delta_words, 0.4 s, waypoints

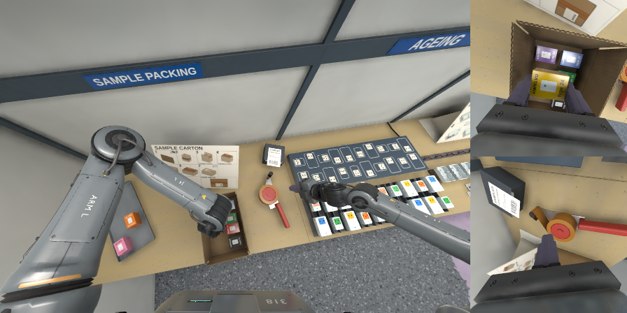R 276 749 154, -41 86 30, 34 45 -82, 0. L -88 740 23, -6 99 12, 98 3 22, 63. Base. Head 0 67. Camera 1732, 0 92 39, 100 0 0

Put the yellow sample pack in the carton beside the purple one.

R right 0 L left 13 down 79 near 15 tipaway 7 tipleft 4 close 6 B500500500
